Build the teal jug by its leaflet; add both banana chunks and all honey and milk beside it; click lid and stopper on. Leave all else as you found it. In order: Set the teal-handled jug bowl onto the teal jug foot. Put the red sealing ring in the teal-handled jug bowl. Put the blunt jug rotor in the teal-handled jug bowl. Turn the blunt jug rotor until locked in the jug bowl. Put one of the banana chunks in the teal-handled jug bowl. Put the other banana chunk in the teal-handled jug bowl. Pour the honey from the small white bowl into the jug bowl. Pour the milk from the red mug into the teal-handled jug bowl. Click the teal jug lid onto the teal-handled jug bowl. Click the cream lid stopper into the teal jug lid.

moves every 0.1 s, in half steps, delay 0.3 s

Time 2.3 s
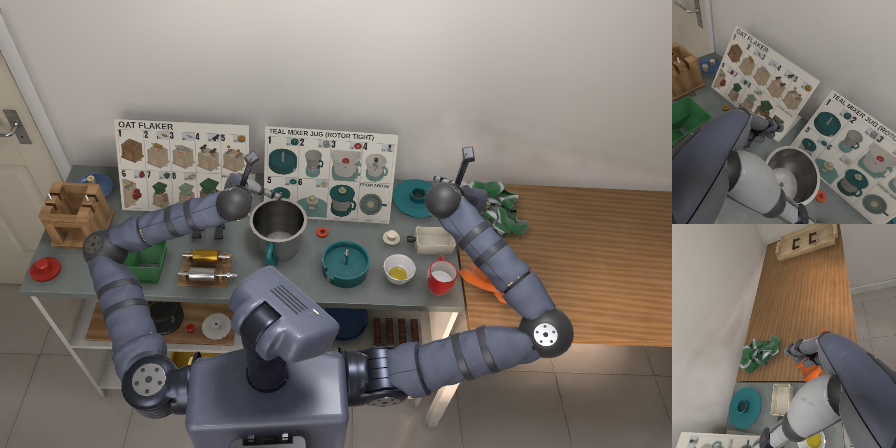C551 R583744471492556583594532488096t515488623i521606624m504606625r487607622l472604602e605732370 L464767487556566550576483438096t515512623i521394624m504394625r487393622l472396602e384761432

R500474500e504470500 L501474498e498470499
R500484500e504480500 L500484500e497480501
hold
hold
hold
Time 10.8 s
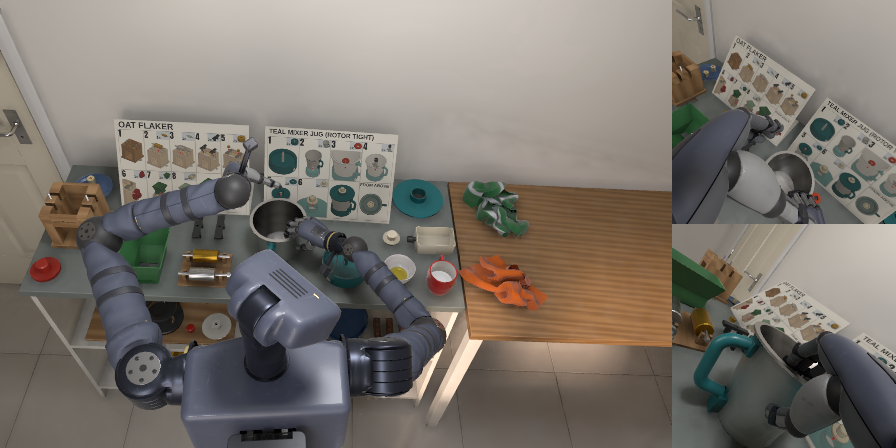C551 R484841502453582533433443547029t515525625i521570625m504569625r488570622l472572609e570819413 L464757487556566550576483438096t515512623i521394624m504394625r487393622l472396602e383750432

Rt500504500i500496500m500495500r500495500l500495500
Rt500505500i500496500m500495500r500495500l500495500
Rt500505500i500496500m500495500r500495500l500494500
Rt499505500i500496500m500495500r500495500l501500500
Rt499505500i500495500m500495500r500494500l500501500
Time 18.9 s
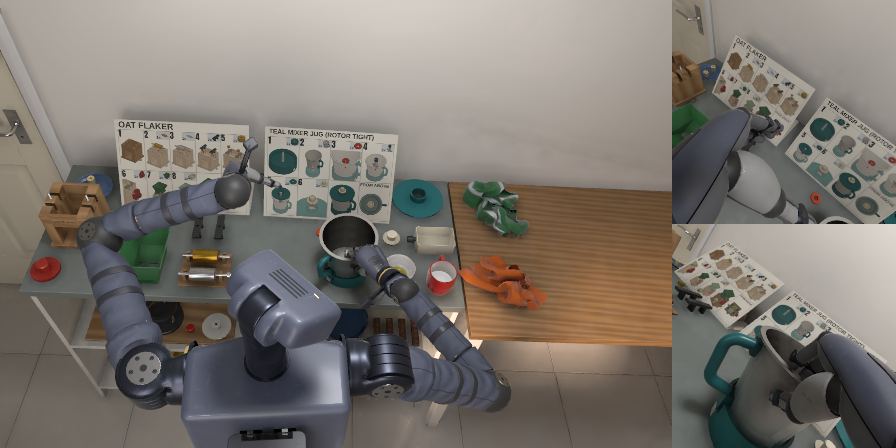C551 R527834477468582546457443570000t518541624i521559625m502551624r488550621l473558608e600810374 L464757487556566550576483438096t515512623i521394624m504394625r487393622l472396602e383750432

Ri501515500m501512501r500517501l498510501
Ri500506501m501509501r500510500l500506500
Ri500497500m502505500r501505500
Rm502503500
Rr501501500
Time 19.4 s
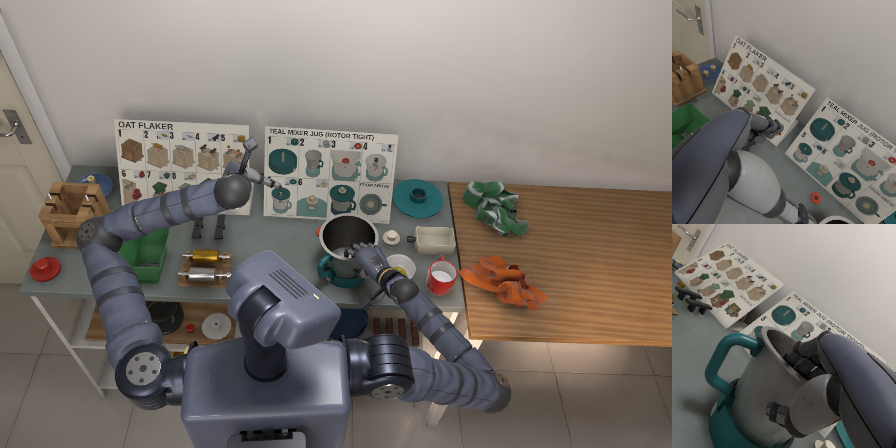C551 R527834477467582547457443570031t515525624i521575625m501567625r487569622l472573610e600810373 L464757487556566550576483438096t515512623i521394624m504394625r487393622l472396602e383750432

R500498500
R500492500
R500476500
R498460499
R497444501
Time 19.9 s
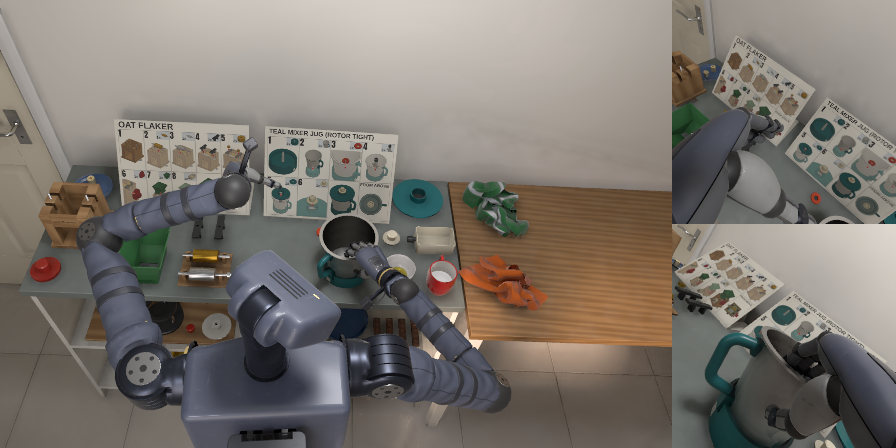C551 R527834477467582547457443570033t515523624i521571625m504571625r488572622l473574609e600810373 L464757487556566550576483438096t515512623i521394624m504394625r487393622l472396602e383750432

R495426502
R490414502
R484408501
R477408502502496501500
R471408504503490504500
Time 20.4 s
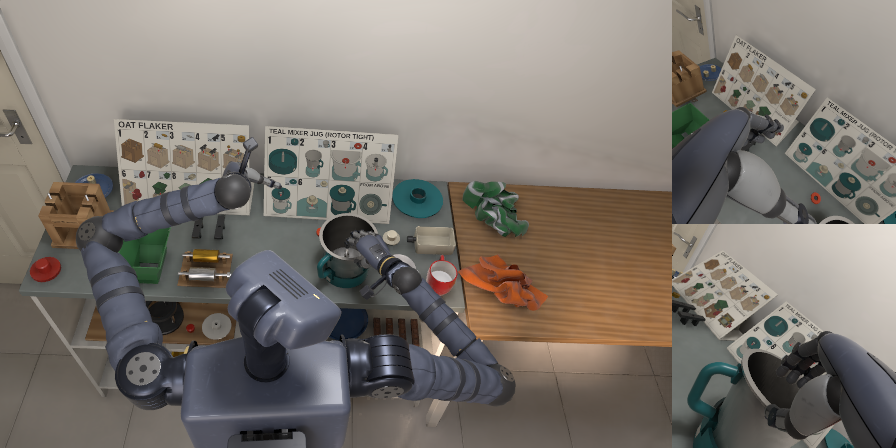C551 R526819477468582547457443570033t515523624i521571625m504571625r488572622l473574609e602807376 L464757487556566550576483438096t515512623i521394624m504394625r487393622l472396602e383750432

R469410505506486505500
R469410505508480506500e497478547
R470410505510476507500
R470410505512474508500
R470416505512474508500
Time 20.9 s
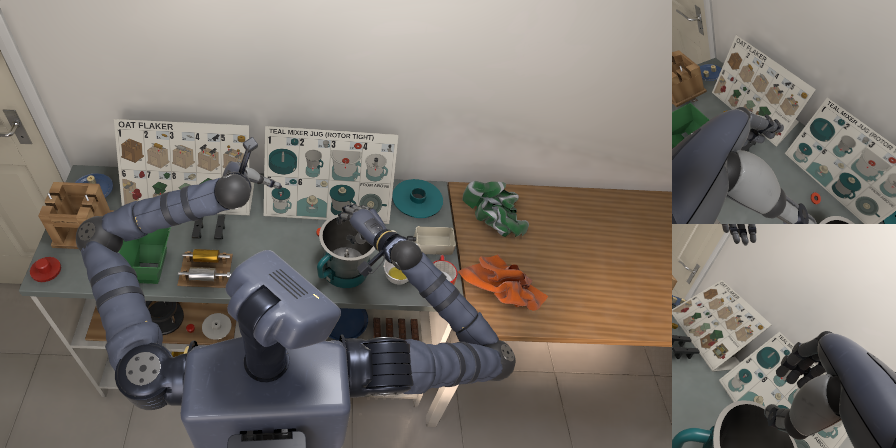C551 R518793478462580546452440564033t515523624i521571625m504571625r488572622l473574609e603801389 L464757487556566550576483438096t515512623i521394624m504394625r487393622l472396602e383750432

R475426505510478507500
R480442504508482506500
R488460501506488505500
R493478501503494504500
hold
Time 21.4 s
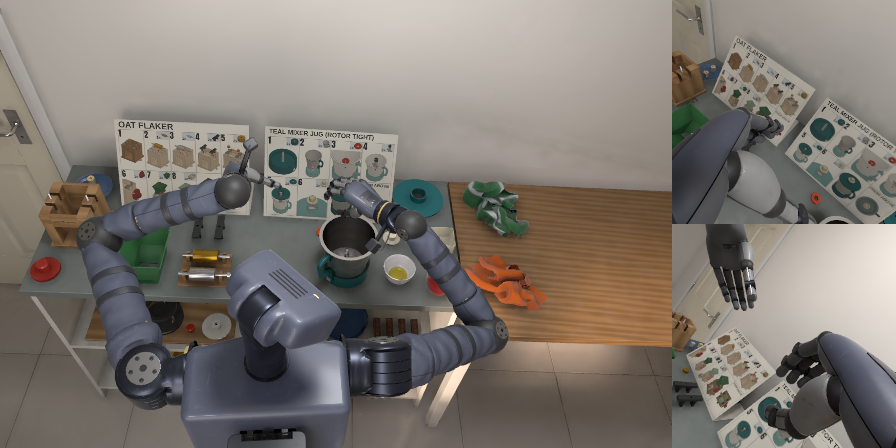C551 R510770479447573543444431546033t515523624i521571625m504571625r488572622l473574609e600795402 L464757487556566550576483438096t515512623i521394624m504394625r487393622l472396602e383750432

hold
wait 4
R502500501
hold
hold
hold
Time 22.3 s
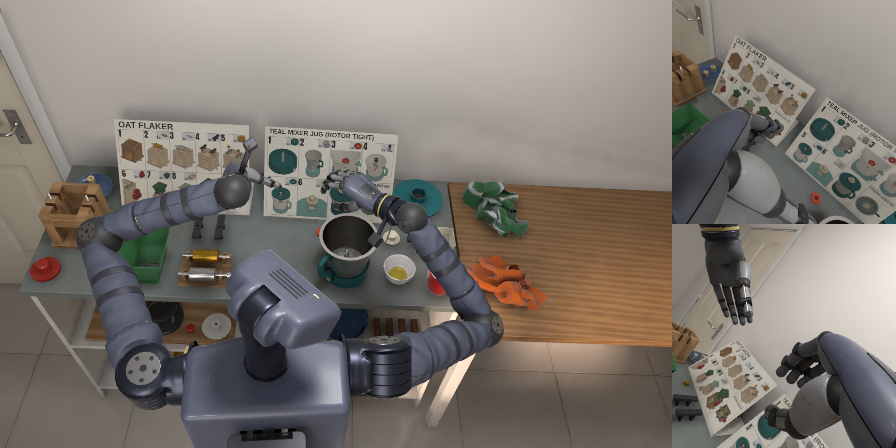C551 R509766480443571542443429542033t515523624i521571625m504571625r488572622l473574609e598795406 L464757487556566550576483438096t515512623i521394624m504394625r487393622l472396602e383750432

B500500502
B499500509
B498500519
B496500529
R494500499 L495500497 B495500538
B494500547
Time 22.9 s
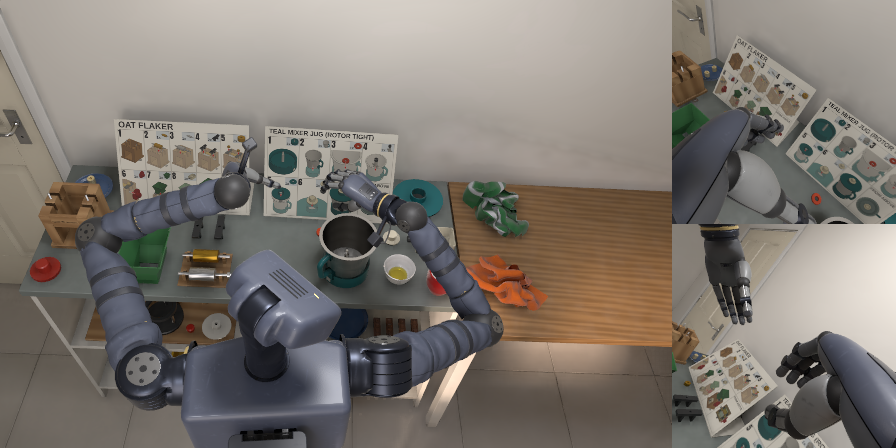C551 R508766480443571542443429542033t515523624i521571625m504571625r488572622l473574609e597795407 L463757487555566551577483438096t515512623i521394624m504394625r487393622l472396602e382750431

L496498498 B494500555
B493500561
L498500499 B492499567
R498498499 B491499572
R497498496 B491499575
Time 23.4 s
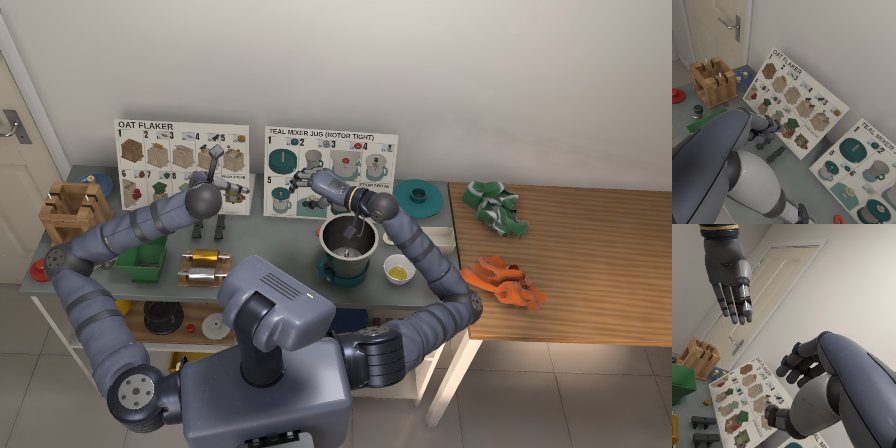C551 R489766480438571533438429534033t515523624i521571625m504571625r488572622l473574609e586795422 L444757481548566558584483449096t515512623i521394624m504394625r487393622l472396602e370750412

B491499576
B490499578
L500500500 B490499578
B491499576
B491499574
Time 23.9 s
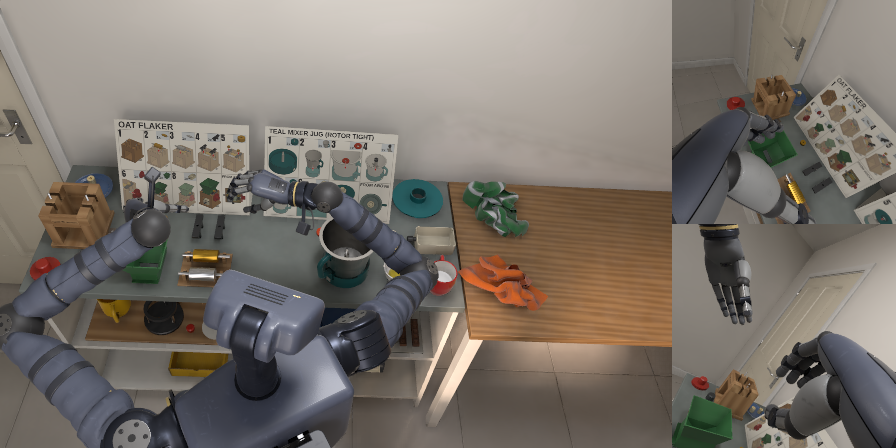C551 R449766472431571513430429513033t515523624i521571625m504571625r488572622l473574609e561795444 L405757459529566570596483477096t515512623i521394624m504394625r487393622l472396602e357750374

B491499570
B492499565
B493499558
B494500551
B495500544
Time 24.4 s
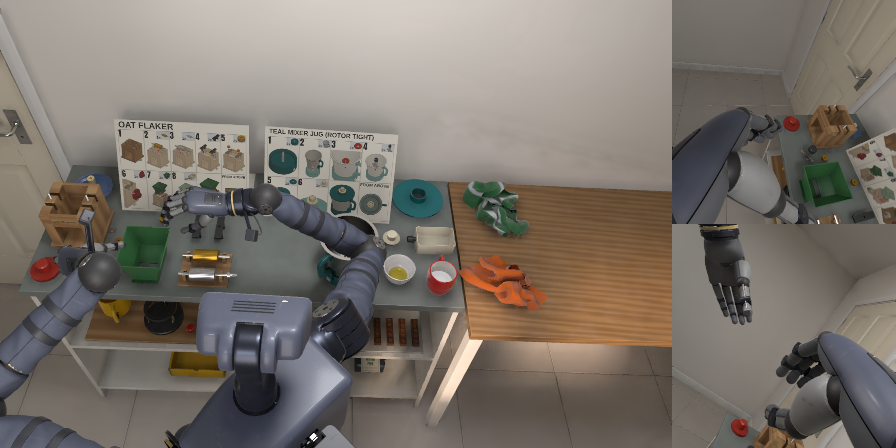C551 R417766455430571494429429495033t515523624i521571625m504571625r488572622l473574609e530795459 L379757431509566575598483503096t515512623i521394624m504394625r487393622l472396602e355750332

R503500504 L503500504 B496500536
B497500527
B498500517
R503500504 L503498504
B504500501
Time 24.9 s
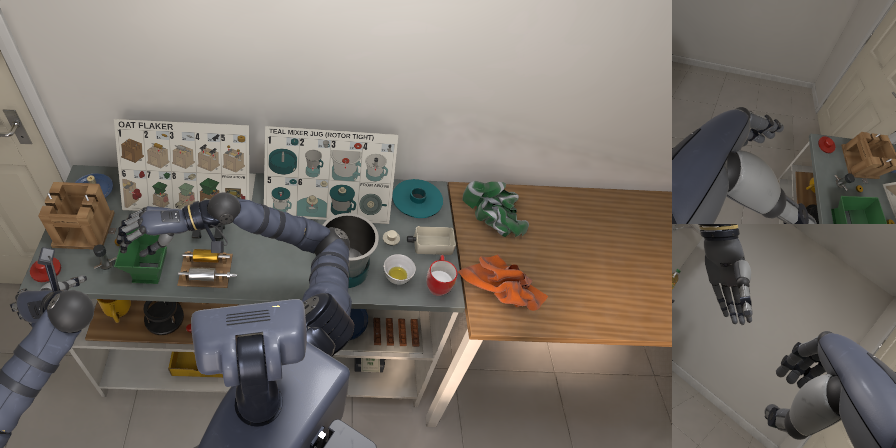C551 R396766436432571480432429479033t515523624i521571625m504571625r488572622l473574609e508795464 L363757404493566575596483524096t515512623i521394624m504394625r487393622l472396602e360750306

L501500503 B512500499
B521500500
R492504503 B530500500
B538500501
B545500501
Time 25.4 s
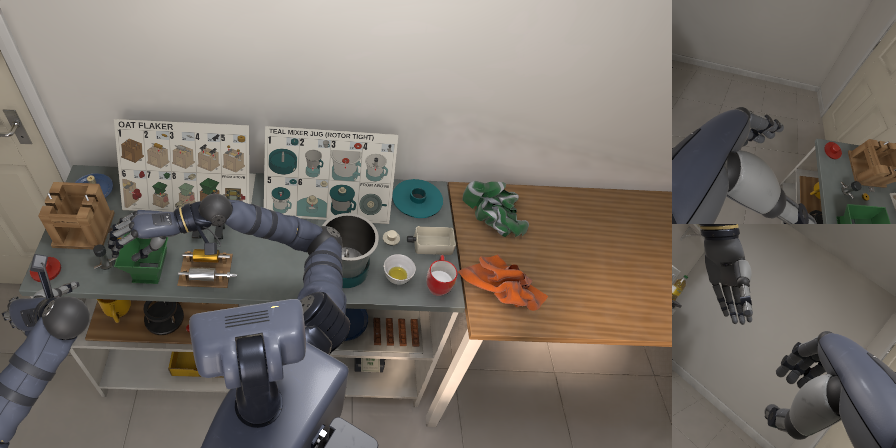C551 R393766434433571478433429477033t515523624i521571625m504571625r488572622l473574609e503795465 L361756401491566575595483527096t515512623i521394624m504394625r487393622l472396602e359750304

B552500500
B557500500
B561500500
B565500500
B567500499
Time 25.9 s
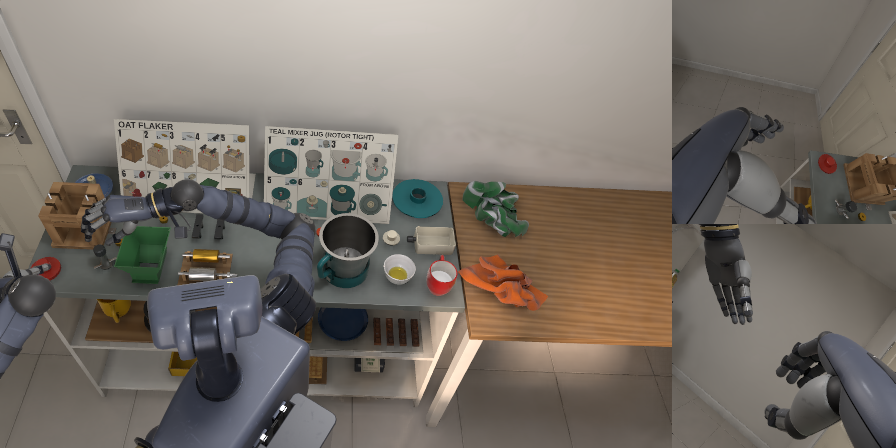C551 R376766444433571478433429478033t515523624i521571625m504571625r488572622l473574609e485795477 L344757411491566575595483527096t515512623i521394624m504394625r487393622l472396602e340750316

B567500499
B566500499
B565500499
B562500499
B557500500
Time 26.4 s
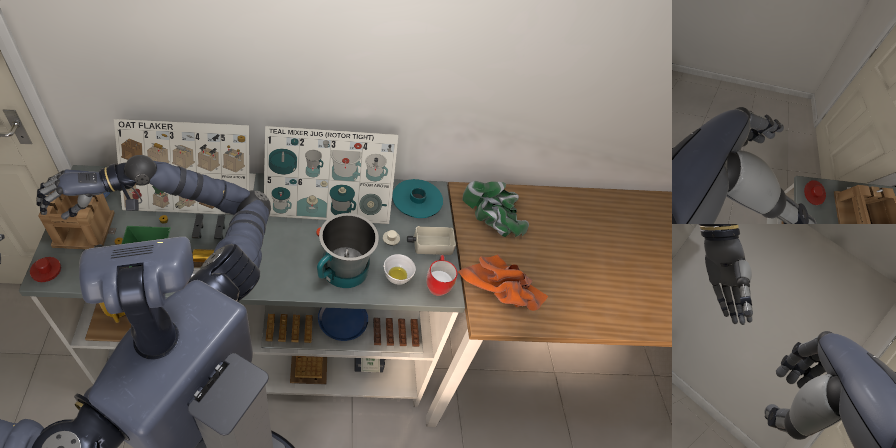C551 R342766465433571478433429478033t515523624i521571625m504571625r488572622l473574609e454795496 L310757432491566575595483527096t515512623i521394624m504394625r487393622l472396602e309750335

B552500500
B546500500
B538500500
B530500500
B521500499
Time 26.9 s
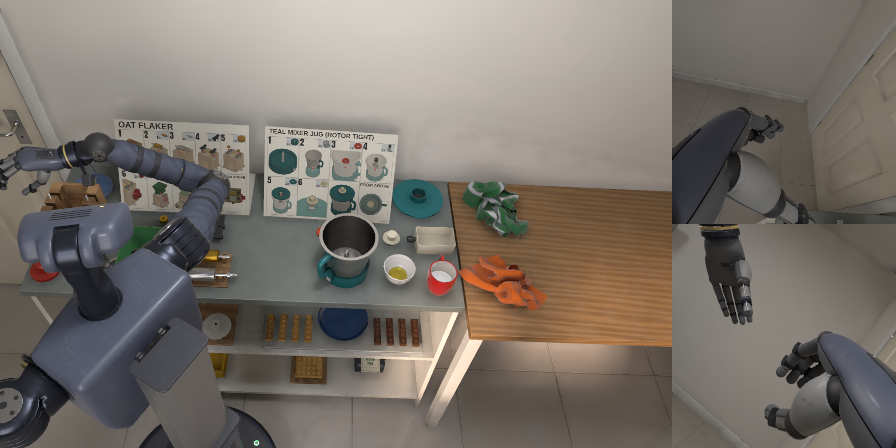C551 R314767483433571478433429478033t515523624i521571625m504571625r488572622l473574609e426795513 L282757450491566575595483526096t515512623i521394624m504394625r487393622l472396602e281750353

B512500500
B505500499
B501500494
B499500485
B499500475
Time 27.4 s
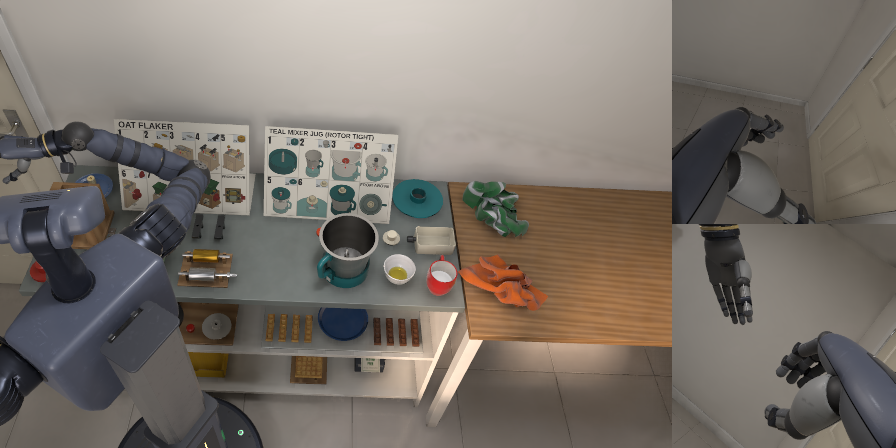C551 R301767491433571478433430478033t515523624i521571625m504571625r488572622l473574609e413795521 L269757459491566574595483526096t515512623i521394624m504394625r487393622l472396602e268750361

B500500466
L502500505 B500500458
R503500504 B500500451
B500500445
L503500499 B500500439
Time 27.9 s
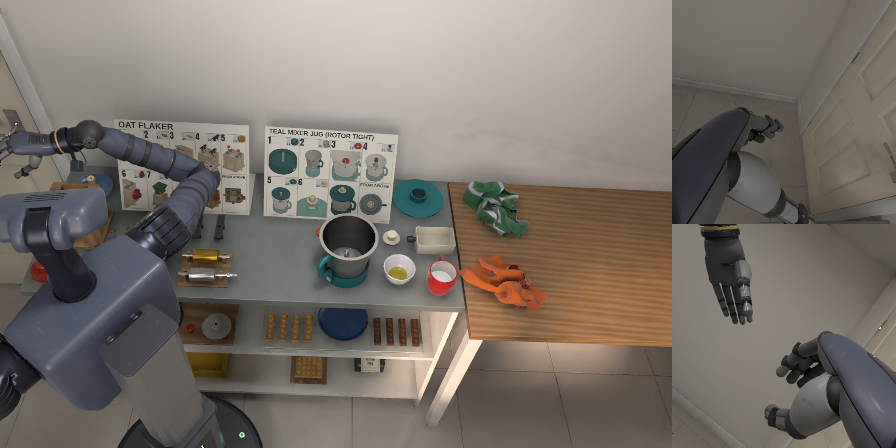C551 R309766497432571483431429483033t515523624i521571625m504571625r488572622l473574609e422795519 L275757466496566575597483520096t515512623i521394624m504394625r487393622l472396602e267750369

B500500433
L502500501 B500500429
R502500501 B500500425
B500500423
B500500421
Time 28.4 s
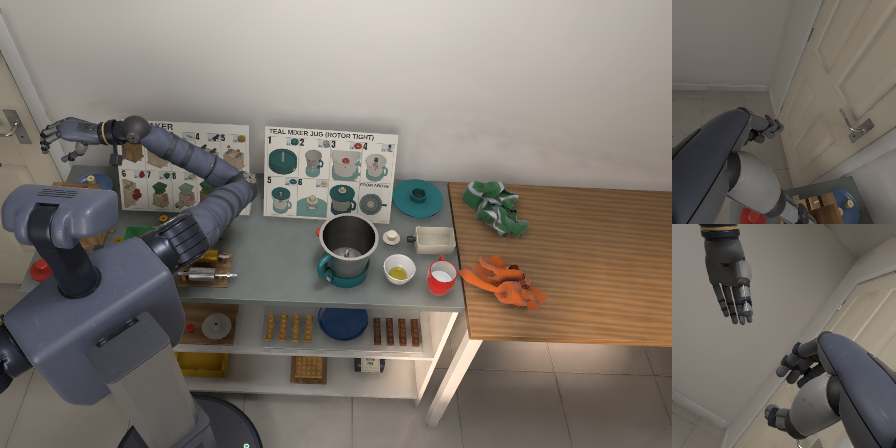C551 R332766512429571496429429496033t515523624i521571625m504571625r488572622l473574609e451795510 L292757488511566574599483501096t515512623i521394624m504394625r487393622l472396602e266750398

B500500421
B500500421
B500500422
B500500425
B500500429
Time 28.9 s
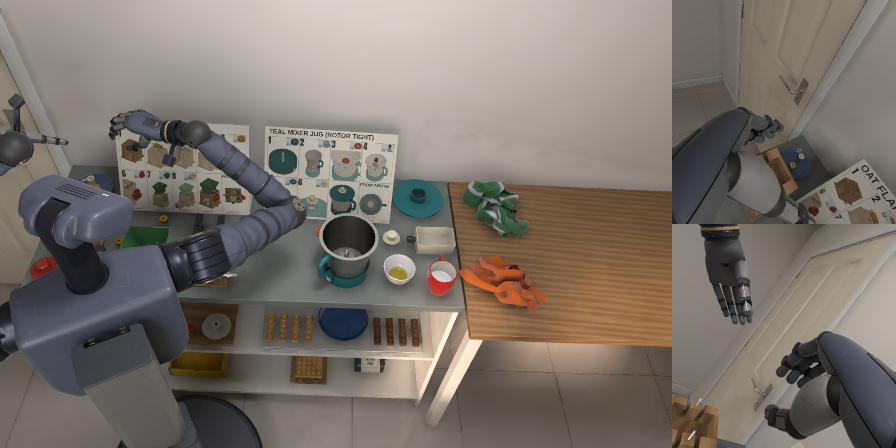C551 R375766525432571519432429519033t515523624i521571625m504571625r488572622l473574609e484795488 L330757516534566567593483469096t515512623i521394624m504394625r487393622l472396602e274750436

B500500434
B500500439
B500500445
B500500452
B500500460
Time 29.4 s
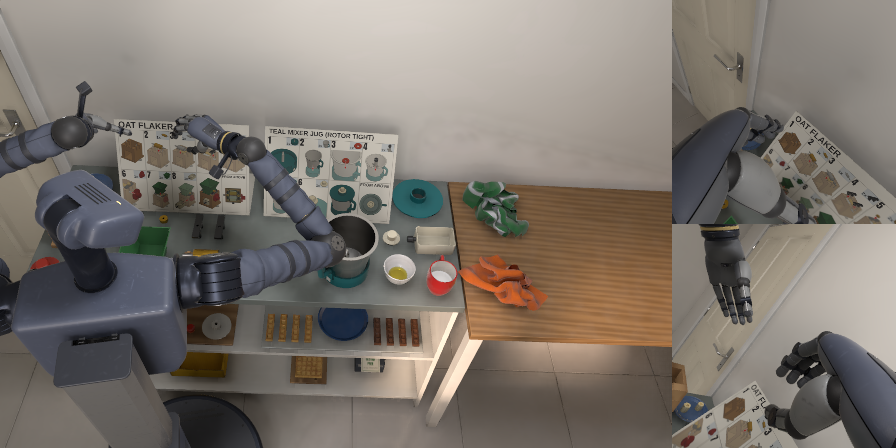C551 R411766526439571536439429536033t515523624i521571625m504571625r488572622l473574609e508795458 L365757528550566556582483446096t515512623i521394624m504394625r487393622l472396602e292750468

R496500500 B500500468
L496500500 B500500477
B500500486
L496500500
hold
